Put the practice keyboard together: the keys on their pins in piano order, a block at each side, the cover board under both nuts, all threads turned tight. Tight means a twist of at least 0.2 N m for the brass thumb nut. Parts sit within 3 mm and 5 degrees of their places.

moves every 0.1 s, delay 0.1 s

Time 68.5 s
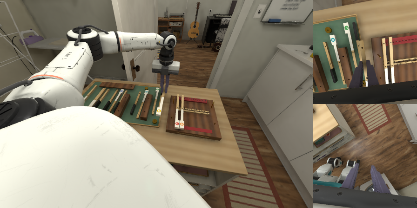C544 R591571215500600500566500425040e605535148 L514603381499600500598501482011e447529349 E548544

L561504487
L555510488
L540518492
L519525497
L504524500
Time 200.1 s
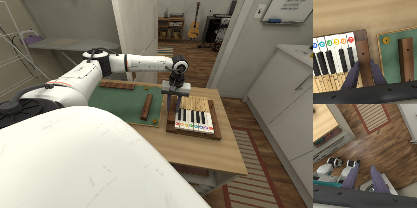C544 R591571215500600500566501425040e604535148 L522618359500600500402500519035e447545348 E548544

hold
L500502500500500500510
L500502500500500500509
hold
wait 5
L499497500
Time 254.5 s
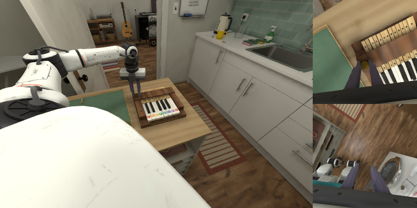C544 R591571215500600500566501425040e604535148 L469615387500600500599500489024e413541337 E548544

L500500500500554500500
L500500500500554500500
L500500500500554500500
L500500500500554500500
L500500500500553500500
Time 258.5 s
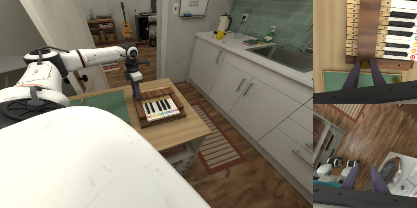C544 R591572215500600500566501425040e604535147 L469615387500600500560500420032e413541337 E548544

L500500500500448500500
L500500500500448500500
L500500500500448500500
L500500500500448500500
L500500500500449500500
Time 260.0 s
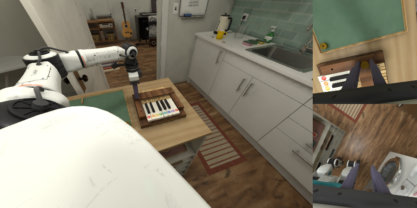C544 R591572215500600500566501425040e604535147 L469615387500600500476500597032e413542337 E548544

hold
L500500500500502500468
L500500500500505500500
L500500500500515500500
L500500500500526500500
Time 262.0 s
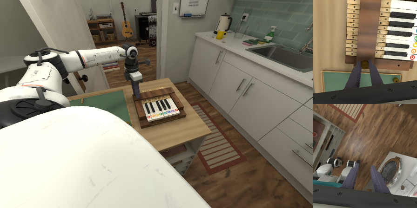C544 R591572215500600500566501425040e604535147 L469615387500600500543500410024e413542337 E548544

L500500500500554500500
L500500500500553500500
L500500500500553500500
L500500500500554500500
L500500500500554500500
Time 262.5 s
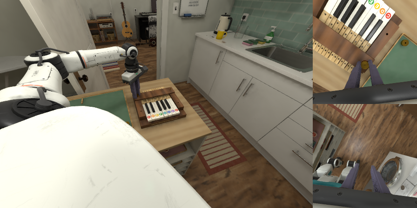C544 R591572215500600500566501425040e604535147 L469615387500600500445500417024e413543337 E548544

L500500500500554500500
L500500500500554500500
L500500501500554500500
L500500501500553500500
L500500501500553500500
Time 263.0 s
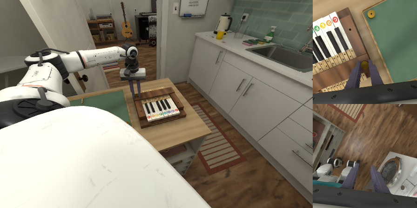C544 R591572215500600500566501425040e604535148 L469615387500600500400500505024e413543337 E548544

L500500501500550500500e499497500
L500500500500531500500
L500500500500511500500
hold
hold
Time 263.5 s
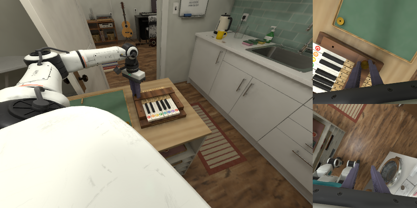C544 R591572215500600500566501425040e604535147 L469615387500600500420500559024e413542337 E548544

L500500501500498500510
L500500501500496500508
L500500501500493500500
L500500500500487500500
L500500499500476500500
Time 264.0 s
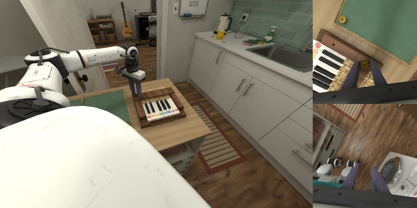C544 R591572215500600500566501425040e604535147 L469615387500600500415500552032e413542337 E548544

L500500499500465500500
L500500500500457500500
L500500500500451500500
L500500500500448500500
L500500500500448500500
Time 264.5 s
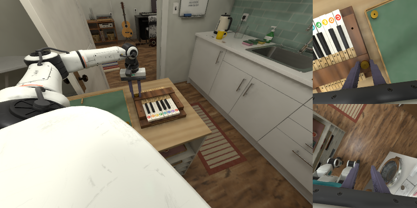C544 R591572215500600500566501425040e604535147 L469615387500600500405500468032e413542337 E548544

L500500500500449500500
L500501500500449500500
L500501500500448500500
L500500500500448500500
L500499500500448500500
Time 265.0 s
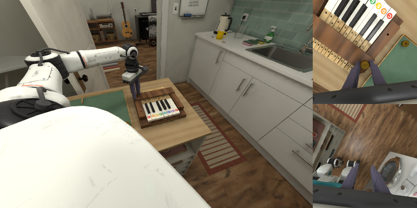C544 R591572215500600500566501425040e604535147 L469615387500600500474500403032e413543337 E548544

L500500500500448500500
L500500500501448500500
L500500500501448500500
L500500500500448500500
L500500500500449500500
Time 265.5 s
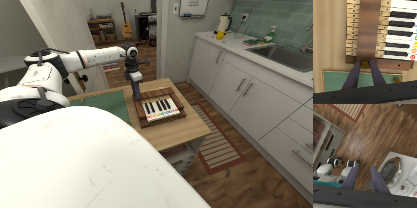C544 R591572215500600500566501425040e604535148 L469615387500600500560500420032e413543337 E548544

L500500500500449500500
L500500500500448500500
L500500500500448500500e500497501
L500500500500448500500
L500499500500448500500
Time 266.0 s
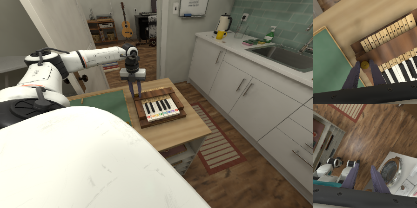C544 R591572215500600500566501425040e604535147 L469615387500600500599500516032e413542337 E548544

L500500500500448500500
L500500500500448500500
L500500500500449500500
L500500500500449500500
L500500500500448500500
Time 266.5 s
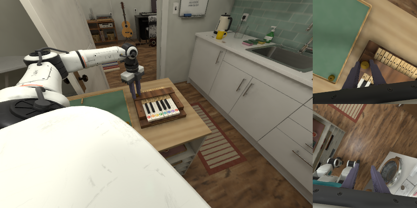C544 R591572215500600500566501425040e604535147 L469615387500600500541500591032e413542337 E548544

L500500500500448500500
L500500500500452500500
L500500500500470500500
hold
hold
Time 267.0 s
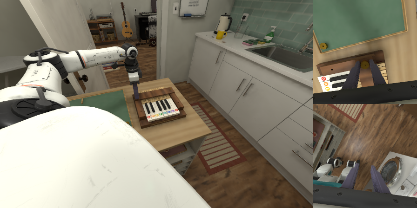C544 R591572215500600500566501425040e604535147 L469615387500600500476500597032e413542337 E548544

hold
L500500500500501500468
L500500500500505500500
L500500500500515500500
L500500500500525500500
L500500500500536500500
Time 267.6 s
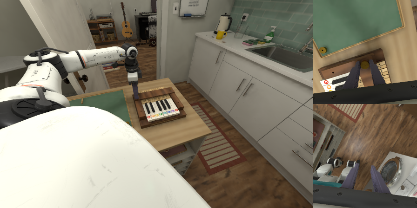C544 R591572215500600500566501425040e604535147 L469615387500600500492500600025e413542337 E548544

L500500500500544500500
L500500500500547500500
L500500500500548500500
L500500500500548500500
L500500500500548500500
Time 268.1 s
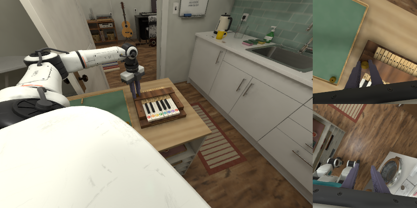C544 R591572215500600500566501425040e604535147 L469615387500600500570500572024e413543337 E548544

L500500500500548500500
L500500500500548500500
L500500500500549500500
L500500500500549500500
L500500500500548500500
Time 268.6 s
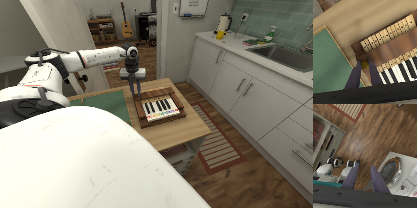C544 R591572215500600500566501425040e604535147 L469615387500600500599500487024e413543337 E548544

L500500500500548500500
L500500500500548500500
L500500500500548500500
L500500500500548500500e498495500
L500500500500545500500
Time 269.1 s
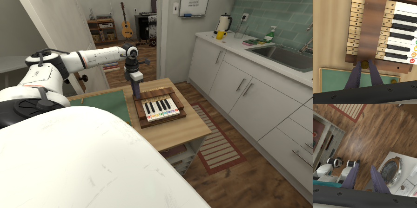C544 R591572215500600500566501425040e604535147 L469615387500600500542500409024e413542337 E548544

L500500500500528500500
hold
hold
hold
L500500500500508500500
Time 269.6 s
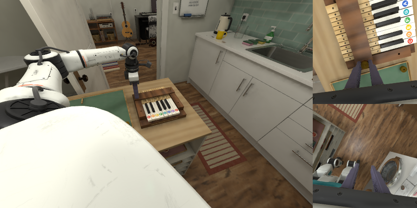C544 R591571215500600500566501425040e604535148 L469615387500600500519500402024e413542337 E548544

L500500500500517500500
L500500500500523500500
L500500500500527500500
L500500500500528500500
L500500500500528500500
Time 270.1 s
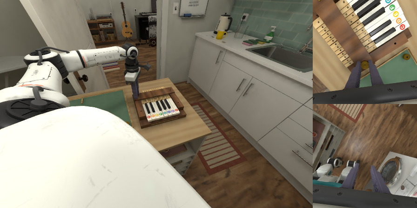C544 R591572215500600500566501425040e604535148 L469615387500600500481500402024e413542337 E548544

L500500500500528500500
L500500500500527500500
L500500500500521500500
L500500500500499500500
hold
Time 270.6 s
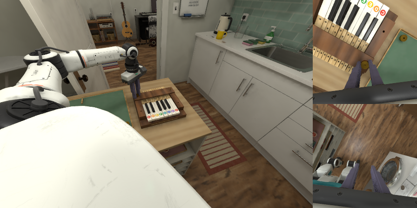C544 R591572215500600500566501425040e604535148 L469615387500600500447500415024e413542337 E548544

hold
hold
hold
L500500500500498500511
hold
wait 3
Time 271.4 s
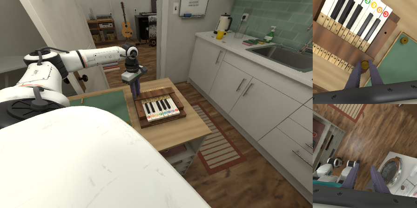C544 R591572215500600500566501425040e604535147 L469615387500600500449500414034e413542337 E548544

hold
hold
L500496500
L500490500
L499481497500496500500
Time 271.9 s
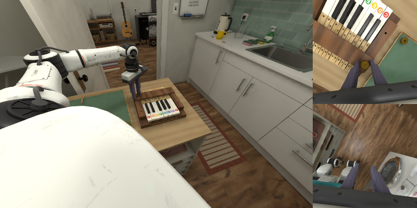C544 R591572215500600500566501425040e604535147 L469614387500600500450500414035e413542337 E548544

L498475493500491500500
L496480485500482500500
L495491478500472500500
L494498475500466500500
L494500473499465500500
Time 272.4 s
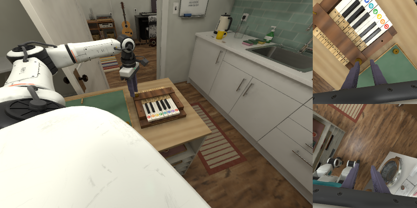C544 R591572215500600500566501425040e604535148 L467605379500600501482501402035e408537334 E548544

L494501473499465500500
L494500473499464499500
L493500473500464499500
L494500473500464500500
L494500473499464500500
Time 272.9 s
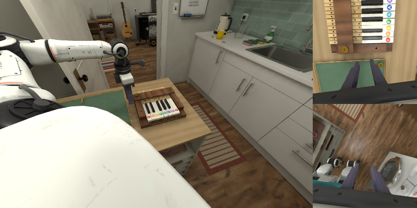C544 R591572215500600500566501425040e604535148 L463605363500600501554501416035e399528325 E548544

L494500473499465500500e489490486
L493500473500465500500e489491485
L494501474500465500500
L494510476499468500500
L496523481499474499500
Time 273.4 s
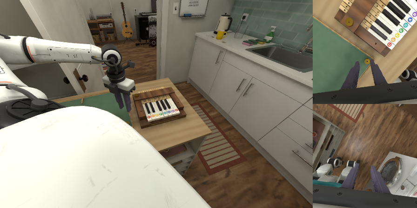C544 R591572215500600500566501425040e604535148 L460606350500600501592500461035e394523319 E548544

L497530488500483500500
L498529495500493500500
L500522498500498500500
L500513500
L500506500
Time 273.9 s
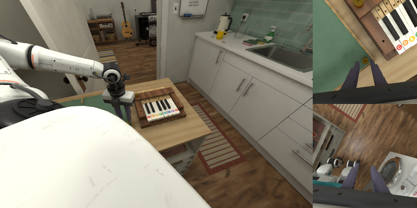C544 R591572215500600500566501425040e604535147 L459620345500600500598500482035e395522319 E548544

hold
L500500500
hold
Re501505502 Le499505498
L500504499
L501509498
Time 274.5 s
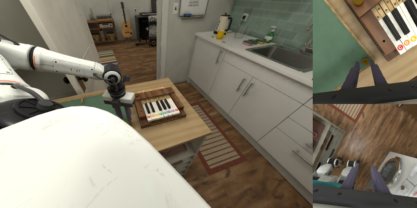C544 R591571215500600500566501425040e604535148 L459620345500600500598500482035e395522319 E548544

L501514499
L500516500
L500514500
L500510500
L500505500
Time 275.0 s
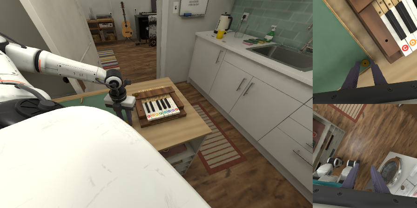C544 R591570215500600500566501425040e605535148 L459626345500600500598500482035e396524322 E548544

hold
hold
L500500500500500499465
hold
hold
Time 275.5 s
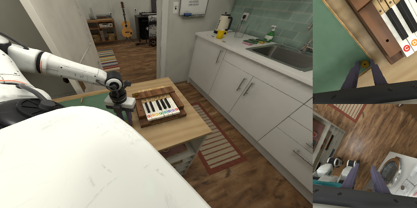C544 R591570215500600500566501425040e605535148 L459628345501600500598499482035e397524322 E548544

hold
hold
L500495500
L500489500
L500477500
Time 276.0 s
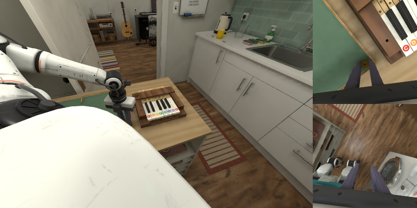C544 R591570215500600500566501425040e605535148 L459626345501600500598499482024e396524321 E548544

L500465500
L502457501499498501500
L505453504499496501500
L514463513499487500500
L525479523500475500500
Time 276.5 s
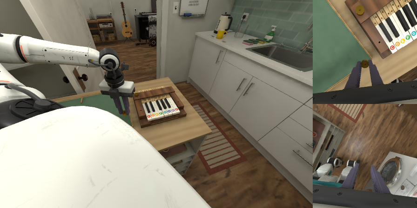C544 R591570215500600500566501425040e605535148 L461605346500600500599500487024e393520317 E548544

L532493530500467500500
L535499533500464500500
L536500534500464500500
L536500534501464500500
L535500533501464500500e540530525
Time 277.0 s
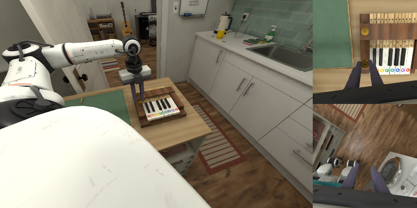C544 R591570215500600500566501425040e605535148 L481602365500600499584501555024e412540336 E548544

L535500533501464500500e541524521
L535499534502464500500e545519519
L535500534501464500500e546515516
L536500534501464500500
L535500534502464501500
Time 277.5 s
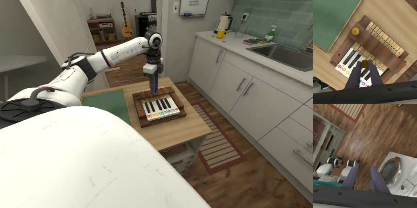C544 R591570215500600500566500425040e605534148 L498601381500600498535502593024e432549345 E548544

L535500534502465501500
L535500535502465500500
L533500533502467499500
L528500529502471500500
L521503522502478500500
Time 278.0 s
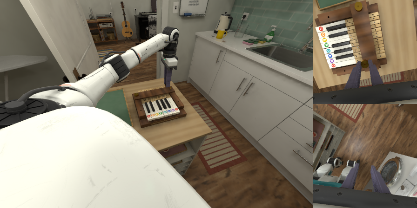C544 R591570215500600500566500425040e605535148 L517602398500600498471502596024e461549348 E548544

L515508516502484500500
L508511511502491500500
L503509506
L500506502
L500502501
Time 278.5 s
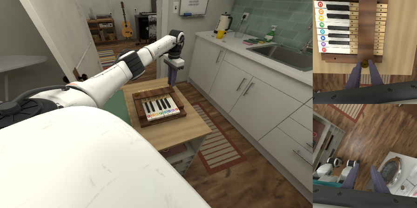C544 R591570215500600500566501425040e605535148 L523606404500600500452500588024e476546346 E548544

hold
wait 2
L500501500
L499503500
L499505500
L500505500
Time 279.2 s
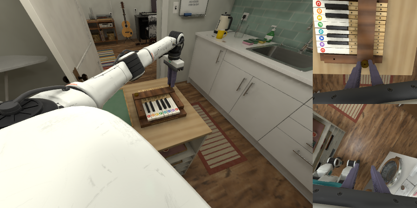C544 R591570215500600500566501425040e605535148 L523607404500600500452500588024e476546346 E548544

L500505500
L500505500
L500505500
L500505500
L500505500
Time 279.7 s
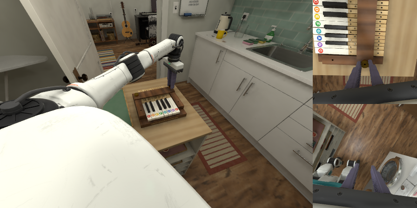C544 R591570215500600500566501425040e605535148 L523610404500600500452500588024e476548345 E548544

L500504500
L500502500
hold
hold
L499500500500508500500
L499500500500519500500
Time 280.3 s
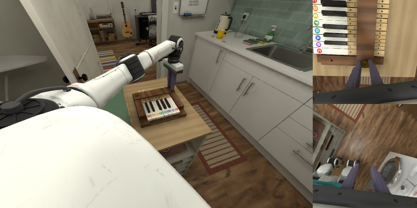C544 R591570215500600500566501425040e605535148 L523611404500600500452500588024e476548345 E548544

L499500500500533500500
L500500500500545500500
L499501500500550500500
L499501500500551500500
L499501500500551500500
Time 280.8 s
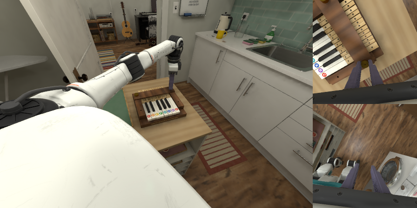C544 R591570215500600500566501425040e605535148 L523611404501600500518500598024e476548346 E548544

L499501500501551500500
L499501500501551500500
L500501500500551500500
L500501500500551500500
L500501500500552500500
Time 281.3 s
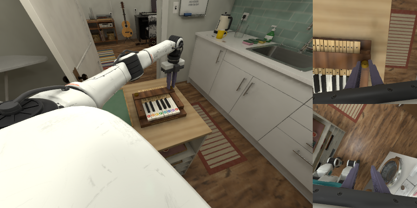C544 R591570215500600500566501425040e605535148 L523611404500600500591500540024e475547346 E548544

L500501500500552500500
L500501500500551500500
L500501500500551500500
L500501500500551500500
L500501500500551500500
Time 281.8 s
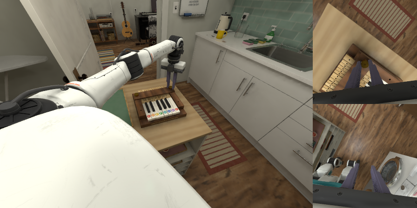C544 R591570215500600500566501425040e605535148 L523611404500600500584500446024e475546346 E548544

L500501500500551500500
L500501500500552500500
L500501500500552500500
L500501500500551500500
L500501500500551500500
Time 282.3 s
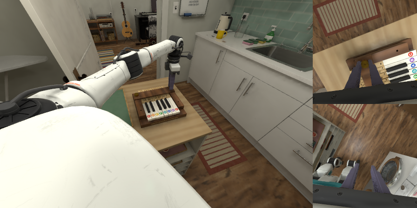C544 R591570215500600500566501425040e605535148 L523611404500600500492500400024e475545346 E548544

L500501500500551500500
L500501500500551500500
L500501500500552500500
L500501500500552500500
L500501499500551500500
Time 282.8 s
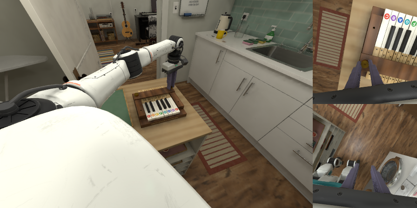C544 R591570215500600500566501425040e605535148 L523611404500600500413500452024e474544346 E548544

L500501499500551500500
L500501499499551500500
L500501499499548500500
L500501499500530500500
hold
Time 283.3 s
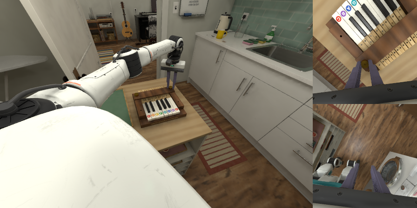C544 R591570215500600500566501425040e605535148 L523611404500600500406500535024e474544346 E548544

hold
hold
L500500500500500500500
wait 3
L500501500500499500510
L500501499499497500508
L500501499499492500500
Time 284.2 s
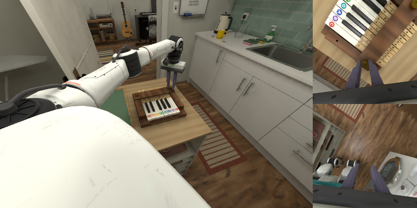C544 R591570215500600500566501425040e605535148 L523612404501600500409500542025e474544346 E548544

L500501500500487500500
L500500501500476500500
L500500501500465500500
L500500500500457500500
L499501500500451500500
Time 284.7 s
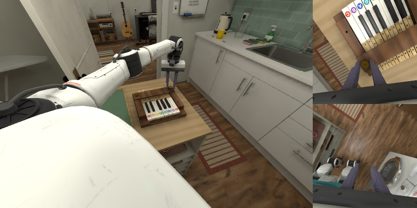C544 R591570215500600500566501425040e605535148 L523612404500600500400500498032e475544346 E548544

L500500500500448500500
L500500500500448500500
L500501500500448500500
L500501500500448500500
L500500500500448500500
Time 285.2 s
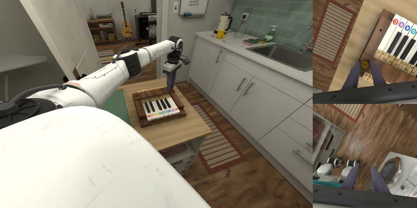C544 R591570215500600500566501425040e605535148 L523612404500600500446500416032e474545346 E548544

L500500500500449500500
L500501500500449500500
L500501500500448500500
L500500500500448500500
L500500500500448500500
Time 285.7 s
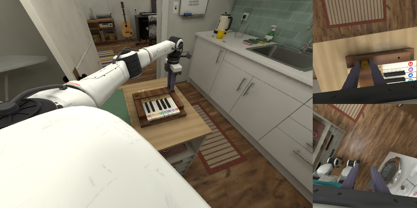C544 R591570215500600500566501425040e605535148 L523612404500600500541500409032e474545346 E548544

L500501500500448500500
L500501500500448500500
L500500500500448500500
L500500500500449500500
L500501500500449500500
